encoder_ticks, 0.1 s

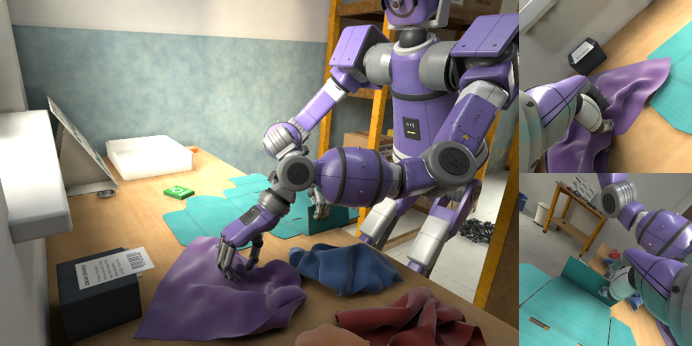R joints 56 30 -44 105 81 -64 -50, 406 25 791, -2 31 -95, -2 95 31, 0, tips 16 40 124, 22 52 125, 4 52 124, -12 52 121. L joints 78 14 -47 64 25 -60 28, 671 72 756, 0 0 -100, -99 16 0, 23, tips 15 -30 123, 21 -68 125, 4 -67 125, -13 -66 122. Torso joints 384. Base. Camera 958 561 1155, -53 -78 -33, -83 55 2
2689,2388,1547,3244,2967,1321,1484,0,16,40,124,22,52,125,4,52,124,-12,52,121,2933,2202,1509,2778,2328,1365,2361,23,15,-30,123,21,-68,125,4,-67,125,-13,-66,122,384,0,0,2048

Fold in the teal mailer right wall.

2690,2387,1547,3243,2969,1320,1482,0,17,64,113,19,32,114,4,48,122,-12,51,120,2931,2201,1508,2774,2326,1369,2361,8,16,-43,120,21,-61,124,4,-64,124,-13,-63,122,384,0,0,2048
